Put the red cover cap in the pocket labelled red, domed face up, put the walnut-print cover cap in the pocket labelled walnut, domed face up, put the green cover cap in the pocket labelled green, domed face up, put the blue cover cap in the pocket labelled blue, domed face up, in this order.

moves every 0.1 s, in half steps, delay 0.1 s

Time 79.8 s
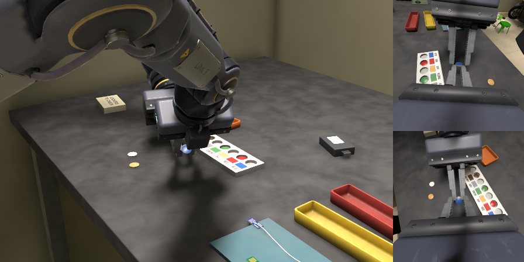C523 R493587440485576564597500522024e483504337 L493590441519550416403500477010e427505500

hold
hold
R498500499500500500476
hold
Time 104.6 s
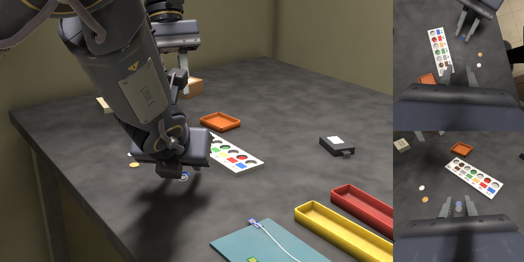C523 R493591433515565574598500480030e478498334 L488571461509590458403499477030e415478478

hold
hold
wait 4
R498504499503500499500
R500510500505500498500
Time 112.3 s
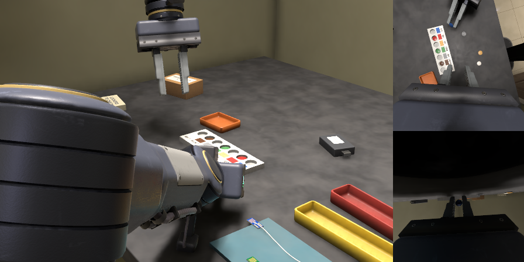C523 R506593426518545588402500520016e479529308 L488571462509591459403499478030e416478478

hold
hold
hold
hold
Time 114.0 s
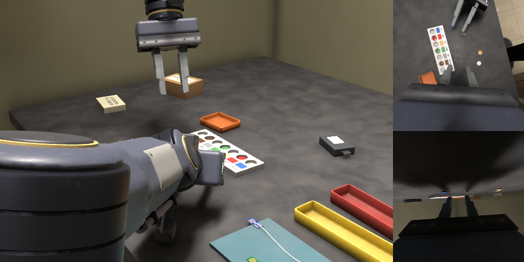C523 R496590429517548586402499520030e477541304 L488571462509591459403499478030e415478478

R483506506e500532500
Re501510503
hold
hold
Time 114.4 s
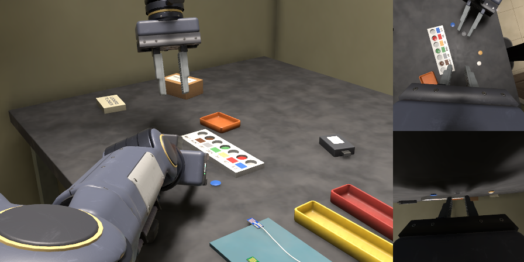C523 R493591430517548586402499520030e477545304 L488571462509591459403499478030e415478478

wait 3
R499504502
R500508504
R499510504
R497506501
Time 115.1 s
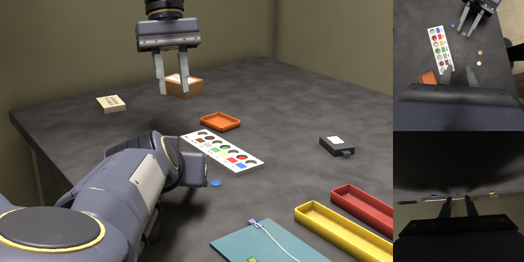C523 R493592431517548586402499520030e478547304 L488571462509591459403499478030e415478478

R498504499
hold
R498500499500500500497
R498498499500500500496
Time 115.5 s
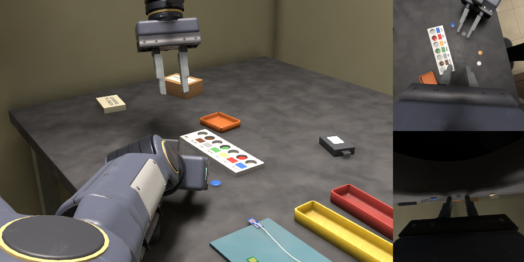C523 R493593431517548586402499520030e478547304 L488571462509591459403499478030e415478478

hold
R497498501500500500497
hold
R497498501500500500497
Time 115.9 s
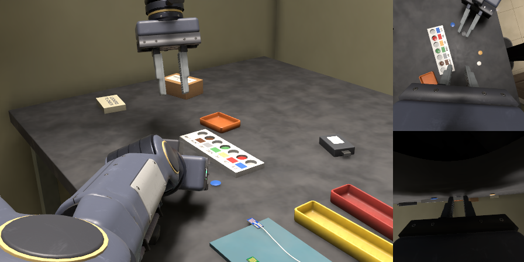C523 R493593431517548586402499520023e478547304 L488571462509591459403499478030e415478478

hold
R498498499500500500497
hold
R497500501500500500497
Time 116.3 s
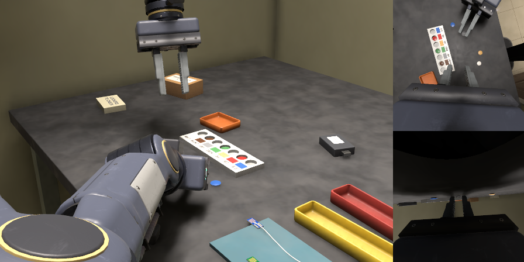C523 R493593431517548586402499520017e478547304 L488571462509591459403499478030e415478478

R497500501
R497498501500500500497
R498498499
hold
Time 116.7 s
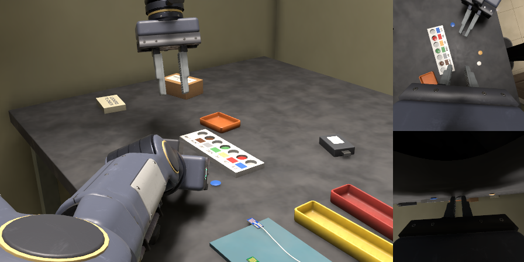C523 R493593431517548586402499520014e478547304 L488571462509591459403499478030e415478478

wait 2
R497496501
R499492502498500499500
R499484508494500500500
R500480517488500502500
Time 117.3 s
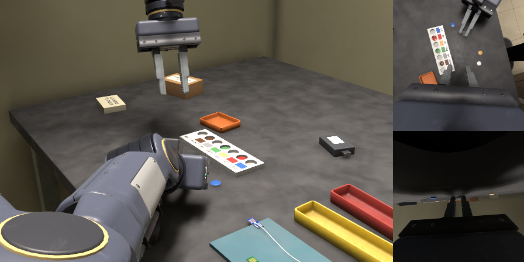C523 R493592431517549586402499520013e478544305 L488571462509591459403499478030e415478478

R502480533483500504500
R504484545480500503500
R503490540481500503497
R500496526488500504500
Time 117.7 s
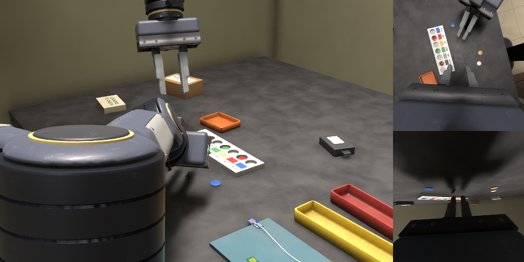C523 R494589438516559579402500520011e485532318 L488571462509591459403499478030e415478478

R500500511
R499500504498500499500
R498498499498500499497
hold
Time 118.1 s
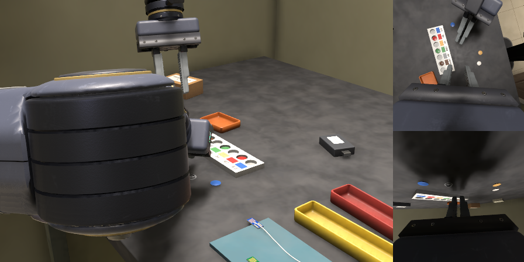C523 R494589440515562577402499520000e486529320 L488571462509591459403499478030e415478478

hold
R498498499500500500530
hold
hold
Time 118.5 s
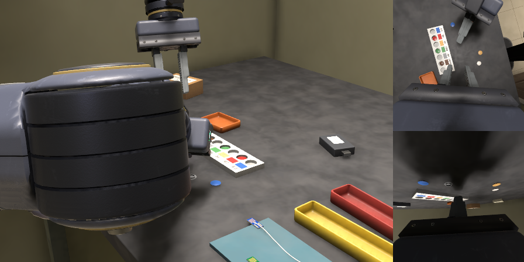C523 R494589440515563576402499520000e486529321 L488571462509591459403499478030e415478478

hold
hold
hold
hold
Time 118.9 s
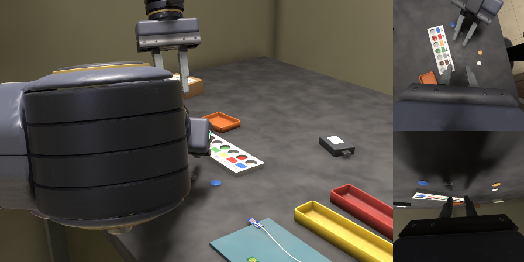C523 R494589440515563576402499520030e486529320 L488571462509591459403499478030e415478478

hold
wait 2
R500502489505500498500
R503506477510500497500
R506510464514500497500
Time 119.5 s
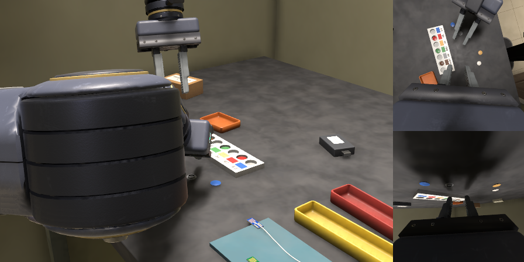C523 R494589439516561578402500520030e485530319 L488571462509591459403499478030e415478478

R508512458517500496500
R506510464515500495500
R503504477510500497500
hold
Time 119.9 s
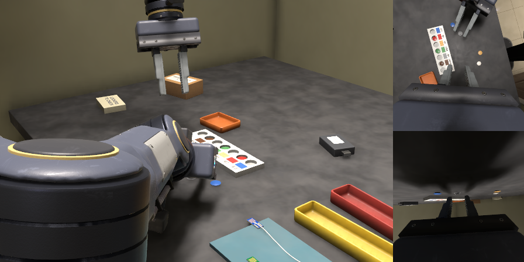C523 R496591431517552584402500520030e480537308 L488571462509591459403499478030e415478478

R499500497
hold
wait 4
R499504502
R499508502
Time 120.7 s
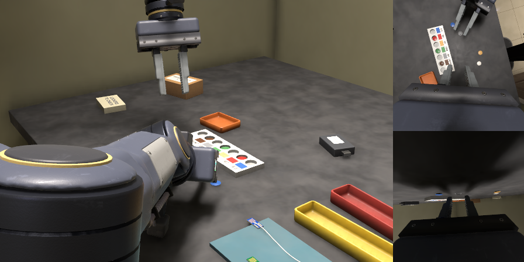C523 R496591430517552584402500520030e479537307 L488571462509591459403499478030e415478478

R499510502
R497506501
hold
hold
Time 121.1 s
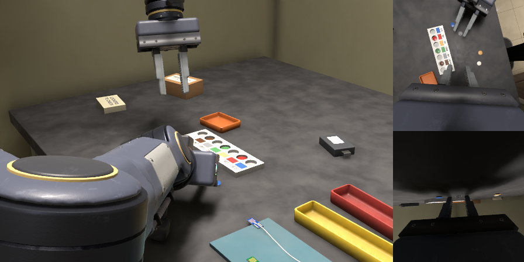C523 R496593431517552584402500520030e480539307 L488571462509591459403499478030e415478478

hold
R498500499500500500497
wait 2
R497500501500500500496
hold
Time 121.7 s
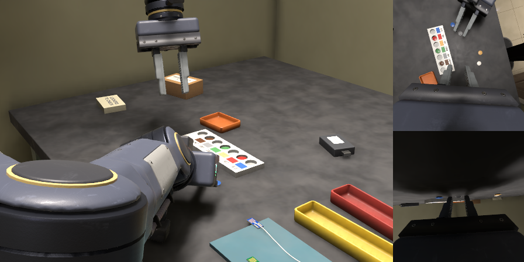C523 R496593431517551584402500520026e480539307 L488571462509591459403499478030e415478478

R497500501500500500497
hold
R497500501500500500497
hold
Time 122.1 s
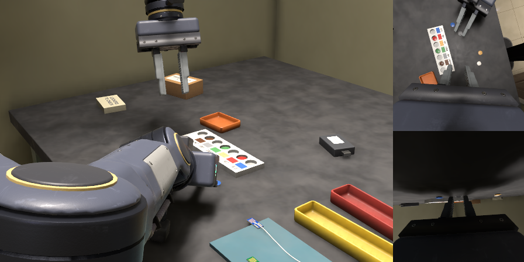C523 R496593431517551584402500520021e480540307 L488571462509591459403499478030e415478478

R497500501500500500497
hold
R497500501500500500497
hold
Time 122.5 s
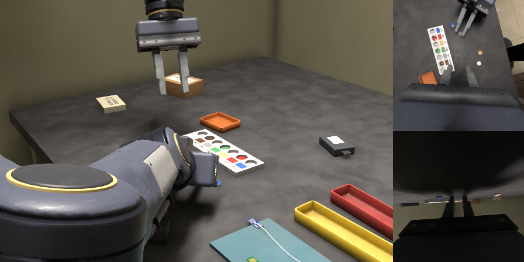C523 R496593431517551584402500520017e480540307 L488571462509591459403499478030e415478478

hold
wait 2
R497496501
R497492501498500499500
R497486507496500500500
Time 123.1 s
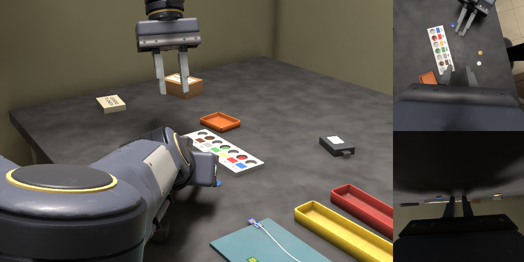C523 R496593431517551584402500520016e480539307 L488571462509591459403499478030e415478478

R495482517491500501500
R490482535486500503500
R488484547483500504500
R488488540486500503500e526476554
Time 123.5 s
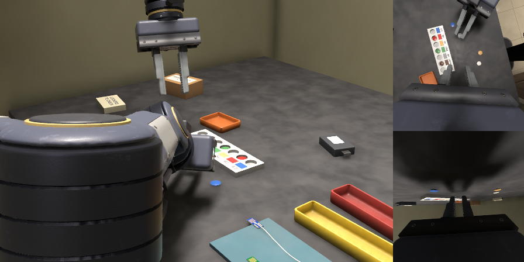C523 R495590436516558580402500520016e482534312 L488571462509591459403499478030e415478478

R492494525488500502500
R496496511
hold
hold
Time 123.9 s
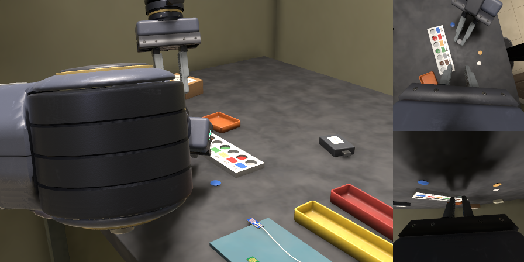C523 R494589440516563576402500520016e486529321 L488571462509591459403499478030e415478478

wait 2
R497500501494474467500
R497500501486446434500
R498498499482432417500
R498498499482430415500
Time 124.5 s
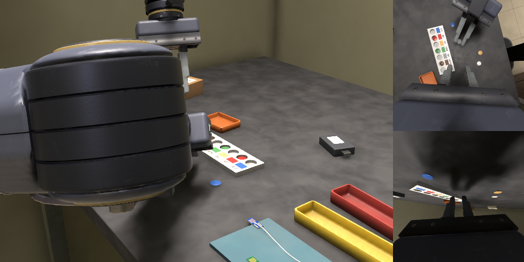C523 R494589441516563576403522502016e486524323 L488571462509591459403499478030e415478478

R498500499483432418500
R498500499482432417500
R498498499482432417500
R497498501483432420500
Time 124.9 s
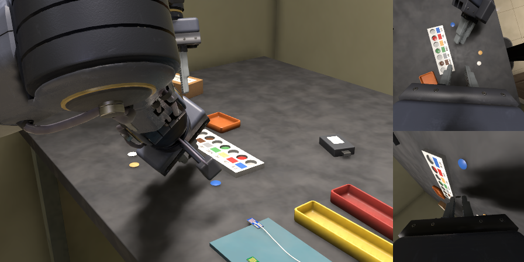C523 R494589440516563576451572451016e483509330 L488571462509591459403499478030e415478478

R498498499482430417500
R498498499482430417500
R496500499482432417500
R498500499483434418500
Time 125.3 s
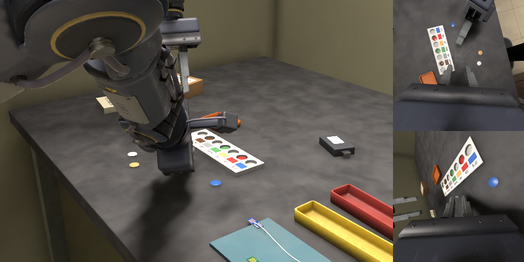C523 R494589440515563576527571435016e481503334 L488571462509591459403499478030e415478478

R498498499483434418500
R497498501483432420500
R497498501482432417500
R500500500484436422500
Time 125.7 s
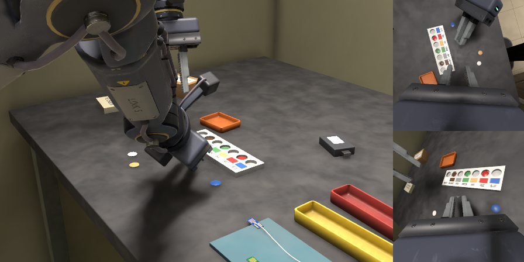C523 R494589441515563576586530458016e480501337 L488571462509591459403499478030e415478478

R498512499490460451500
R498524499497486481500
R498522499499498497500
R498512499
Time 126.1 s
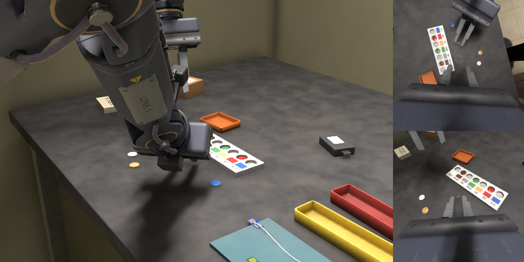C523 R494592441516563576598500480016e482502338 L488571462509591459403499478030e415478478

hold
R498500499500500500514
hold
hold
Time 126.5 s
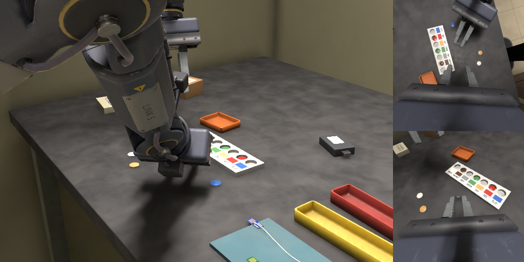C523 R494593440516563576598500480016e482503338 L488571462509591459403499478030e415478478

hold
hold
hold
hold
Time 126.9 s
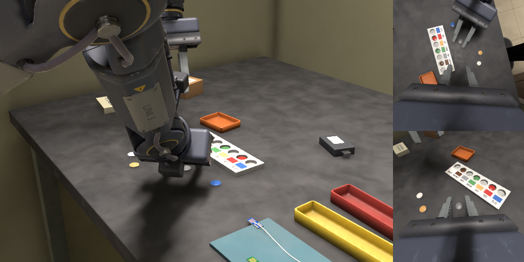C523 R494593440516563576598500480030e482503338 L488571462509591459403499478030e415478478

hold
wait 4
R498492499493500501500
R501484496483500504500
R506478490473500504500
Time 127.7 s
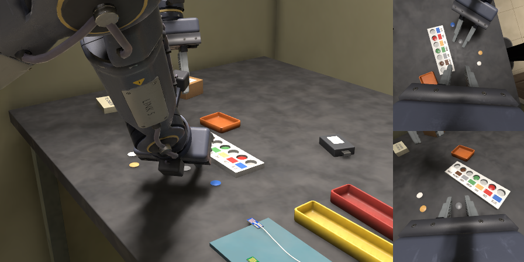C523 R494593440515565574598500480030e482502339 L488571462509591459403499478030e415478478

R513478479465500507500
R517480473462500508500
R524482467460500508500e435434582
R526488463460500508500e445454579
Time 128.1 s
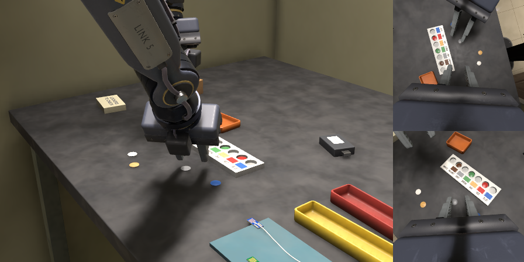C523 R498588435511584553598500480030e467481357 L488571462509591459403499478030e415478478

R524494462460500508500
R524500462460500508500
R521504463460500508500
R517508468460500508500
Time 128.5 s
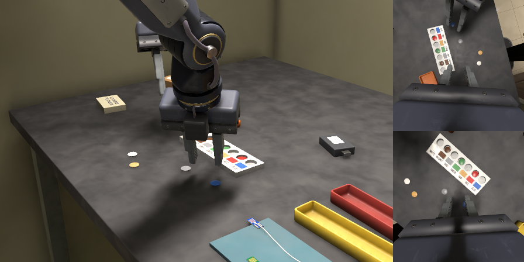C523 R503588427505596528598501480030e460478370 L488571462509591459403499478030e415478478

R515510474461500506500
R509512484465500506500
R504510491470500505500
R501506496481500503500
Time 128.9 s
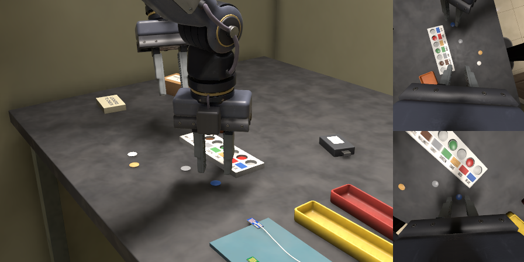C523 R505590424501600503598500480030e460481382 L488571462509591459403499478030e415478478

hold
hold
R497498497500500500500
R498498499
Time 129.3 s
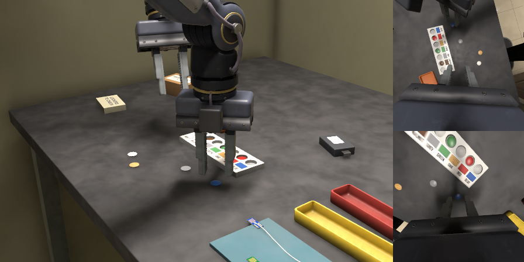C523 R506590424500600500598500480030e460482384 L488571462509591459403499478030e415478478

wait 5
R499500497
hold
hold
hold
R497512497
R497524497
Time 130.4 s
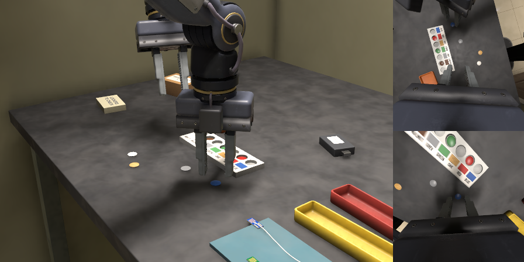C523 R506591424500600500598500480030e460482384 L488571462509591459403499478030e415478478

R496524499
R498516499
R496508499
R498504499
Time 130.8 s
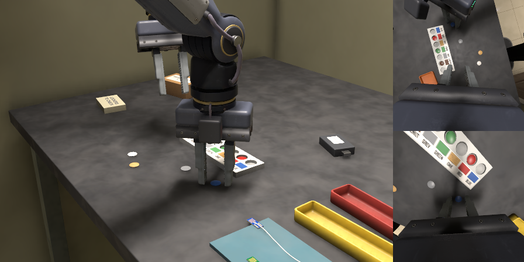C523 R505595423500600500598500480030e462484385 L488571462509591459403499478030e415478478

hold
R498500499500500500482
hold
hold
hold
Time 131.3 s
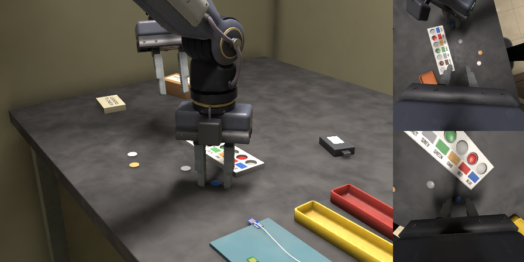C523 R505595423500600500598500480023e461484385 L488571462509591459403499478030e415478478

hold
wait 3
R502490501
R505476504
R519464516
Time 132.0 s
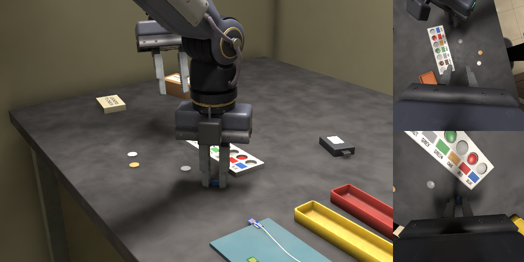C523 R506594424500600500598500480016e461483385 L488571462509591459403499478030e415478478

R533460530
R549472544
R558488549
R553504545
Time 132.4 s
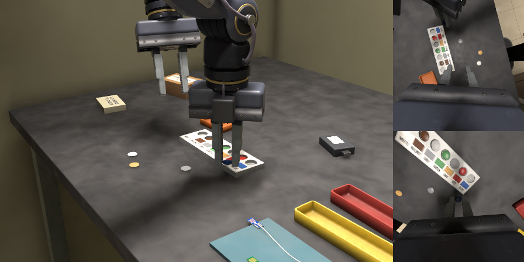C523 R514588431500600500598500480016e464488389 L488571462509591459403499478030e415478478

R538514535
R520514519
R506510507
R500504500
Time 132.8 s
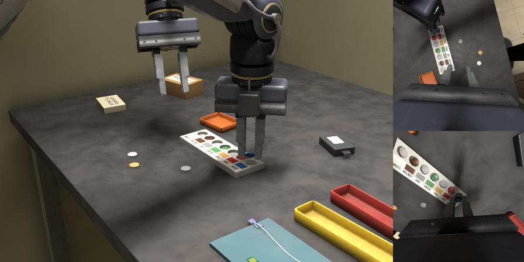C523 R521591437500600500598500480016e468494392 L488571462509591459403499478030e415478478

hold
hold
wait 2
R498504499
R498510499
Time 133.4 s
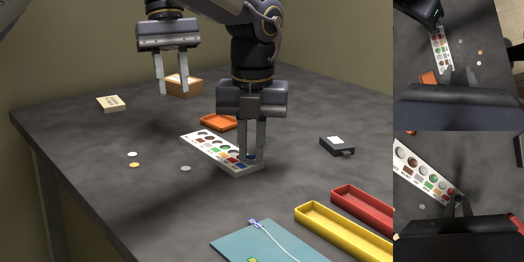C523 R521591437500600500598500480016e468495392 L488571462509591459403499478030e415478478

R498510499
R499504497500500500514
hold
R498500499
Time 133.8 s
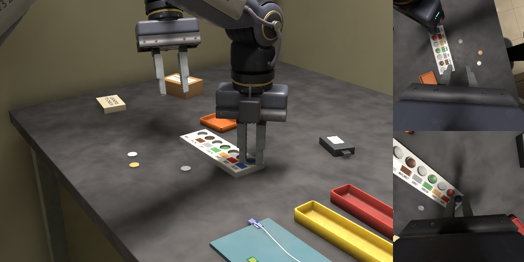C523 R521593437500600500598500480016e468495393 L488571462509591459403499478030e415478478

hold
hold
hold
R497484497
R496466494
